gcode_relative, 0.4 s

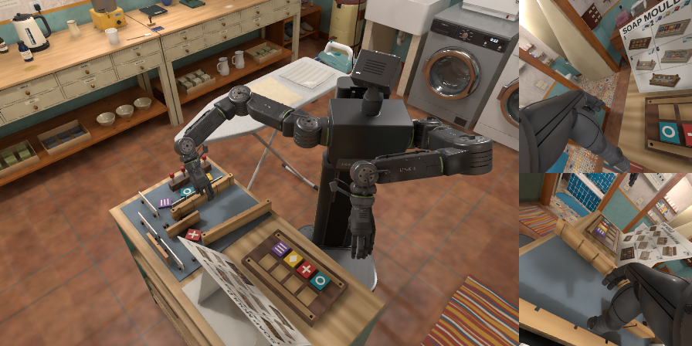R 175 -593 931, 0 1 -100, 79 61 1, 56, tips 13 5 104, 20 74 106, 5 74 105, -9 34 55, -18 33 50. L 489 -91 1093, 0 0 -100, -100 0 0, 81, tips 13 10 103, 18 -89 104, 3 -90 105, -11 -90 102, -24 -88 86. Base. Camera 1090 -303 1936, -72 -6 -70, -7 100 -2

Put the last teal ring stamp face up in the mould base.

T1 G91 G1 X-48.1 Y-65.7 Z-12.6 A-0.5 B-0.4 C-14.8 S56.2
